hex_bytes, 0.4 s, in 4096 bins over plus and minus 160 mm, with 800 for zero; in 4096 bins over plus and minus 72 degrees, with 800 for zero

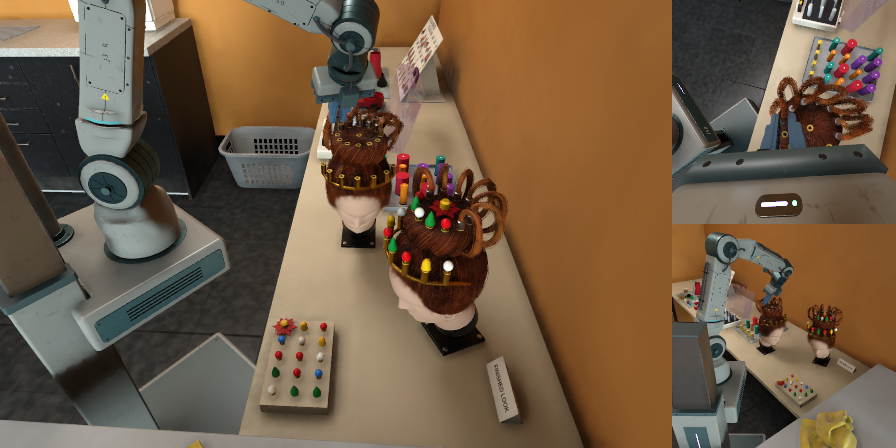R -5 358 825, -14 87 48, 96 0 28, 11. Base. Camera 674, -1 61 79, 100 2 0

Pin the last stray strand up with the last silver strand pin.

75680E91D7F980180CFFE800800800
